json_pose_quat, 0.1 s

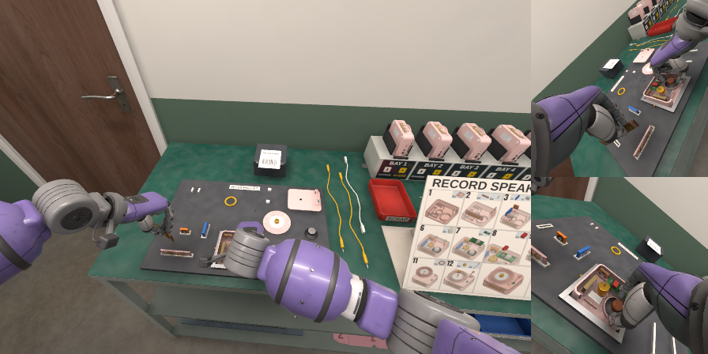R 398 80 43, 0 0 -100, 100 10 0, 18, tips 16 24 124, 15 70 125, 6 44 75, -10 40 66. L 393 282 134, 1 0 -100, -88 48 0, 0, tips 15 -41 124, 23 -53 125, 6 -54 125, -10 -42 56. Base. Head 5 45. Camera 101 7 625, 71 6 -70, 8 -100 0
{"right": {"position": [0.398, 0.080, 0.043], "rotation": [0.001, -0.672, -0.741, 0.001], "gripper": 0.018, "thumb": [0.016, 0.024, 0.124], "index": [0.015, 0.070, 0.125], "middle": [0.006, 0.044, 0.075], "ring": [-0.010, 0.040, 0.066]}, "left": {"position": [0.393, 0.282, 0.134], "rotation": [0.003, -0.510, 0.860, 0.000], "gripper": 0.000, "thumb": [0.015, -0.041, 0.124], "index": [0.023, -0.053, 0.125], "middle": [0.006, -0.054, 0.125], "ring": [-0.010, -0.042, 0.056]}, "base": [0.000, 0.000, 0.000], "head": [0.080, 0.781]}

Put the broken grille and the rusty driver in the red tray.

{"right": {"thumb": [0.015, 0.024, 0.124], "index": [0.015, 0.069, 0.125], "middle": [0.006, 0.043, 0.074], "ring": [-0.009, 0.040, 0.066]}, "left": {"thumb": [0.017, -0.057, 0.118], "index": [0.022, -0.045, 0.122], "middle": [0.005, -0.046, 0.121], "ring": [-0.010, -0.041, 0.057]}}
